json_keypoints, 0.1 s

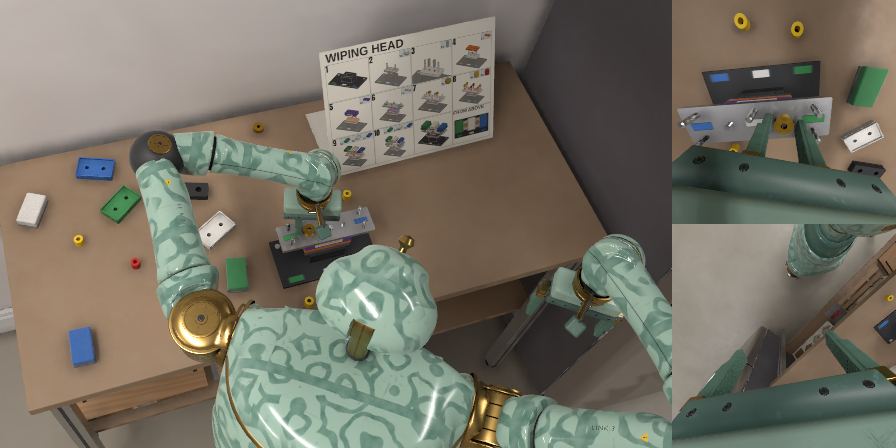R 300 -323 307, 0 0 -100, 0 100 0, 110. L 426 171 106, 0 1 -100, -31 95 0, 32. Base. Camera -357 3 1506, 50 7 -86, 30 -95 9
{"right": {"points": [299.7, -323.0, 427.4, 299.9, -388.0, 307.4, 299.6, -258.0, 307.4]}, "left": {"points": [425.6, 170.9, 226.1, 417.6, 196.4, 106.2, 433.6, 146.6, 106.0]}, "base": [0.0, 0.0, 0.000]}

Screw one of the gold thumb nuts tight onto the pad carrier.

{"right": {"points": [299.7, -323.2, 427.3, 300.0, -388.2, 307.3, 299.7, -258.2, 307.3]}, "left": {"points": [426.1, 170.8, 226.7, 422.1, 180.8, 106.7, 430.0, 162.1, 106.6]}, "base": [0.1, -0.1, 0.000]}
